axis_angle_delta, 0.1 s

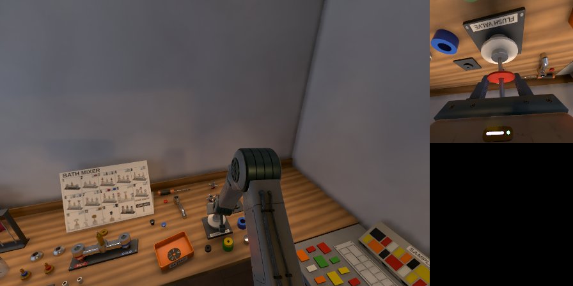R 695 12 121, 66 1 -75, -2 100 0, 56. Base. Camera 12 135 839, 88 -15 -45, -16 -99 0

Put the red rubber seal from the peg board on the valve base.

position: -0.1 0.0 -2.8; rotation: 0.05 1.00 0.07 0.7; gripper: 4.4
base: 0.0 0.0 0.0
